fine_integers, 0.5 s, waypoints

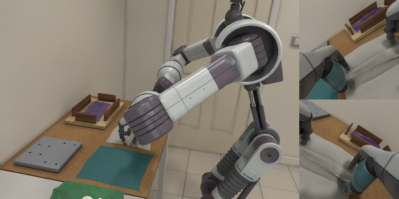R 502 -87 20, 0 6 -100, 100 -4 0, 32, tips 22 22 153, 22 93 155, 9 55 92. L 507 110 20, 0 -5 -100, -100 3 0, 17, tips 21 -33 152, 22 -88 154, 9 -55 83. Base. Camera 209 1259 697, 17 -92 -36, -98 -20 6
50242,-8717,2016,-22307,-21535,-648,3172,2174,2186,15316,2189,9330,15457,895,5465,9243,50664,11023,2016,21693,-22292,514,1729,2138,-3345,15240,2222,-8753,15447,880,-5475,8298,0,0,0

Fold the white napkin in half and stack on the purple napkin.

50078,-8696,1604,-22247,-21519,-503,3680,2058,1632,15325,2210,9291,15460,895,5467,9257,50515,11044,1618,21623,-22247,336,1723,2135,-3208,15335,2222,-8551,15449,881,-5464,8831,20,41,3
